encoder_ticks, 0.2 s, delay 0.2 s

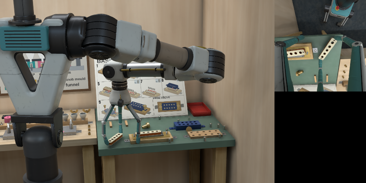R joints 57 59 -85 137 60 -86 7, 380 -189 24, 0 1 -100, 32 95 1, 120, tips 0 -72 200, 56 31 200, -55 32 200. Torso joints 440. Base. Camera -1154 -473 653, 95 13 -27, 13 -99 -3
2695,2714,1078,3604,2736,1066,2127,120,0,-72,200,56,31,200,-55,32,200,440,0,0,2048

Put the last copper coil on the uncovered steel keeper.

2728,2765,1135,3616,2821,1043,2247,105,0,-71,199,42,30,200,-40,31,200,439,0,0,2048
